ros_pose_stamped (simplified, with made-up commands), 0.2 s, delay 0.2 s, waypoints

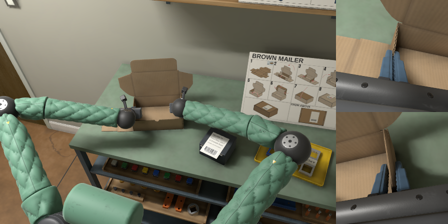R 833 5 981, 67 23 -70, 32 -95 -1, 15. L 755 238 986, 80 25 -55, 30 -95 0, 2. Base. Camera -196 -347 2100, 64 26 -73, 31 -95 -7
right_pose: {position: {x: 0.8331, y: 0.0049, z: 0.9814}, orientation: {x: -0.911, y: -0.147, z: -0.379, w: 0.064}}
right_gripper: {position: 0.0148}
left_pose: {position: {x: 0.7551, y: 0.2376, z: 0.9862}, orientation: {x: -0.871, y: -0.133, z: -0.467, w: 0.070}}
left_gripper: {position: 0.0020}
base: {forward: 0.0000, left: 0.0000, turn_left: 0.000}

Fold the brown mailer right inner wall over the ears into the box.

right_pose: {position: {x: 0.8338, y: 0.0030, z: 0.9554}, orientation: {x: -0.913, y: -0.143, z: -0.377, w: 0.067}}
right_gripper: {position: 0.0090}
left_pose: {position: {x: 0.7554, y: 0.2389, z: 0.9804}, orientation: {x: -0.875, y: -0.137, z: -0.459, w: 0.071}}
left_gripper: {position: 0.0001}
base: {forward: -0.0006, left: 0.0003, turn_left: 0.000}
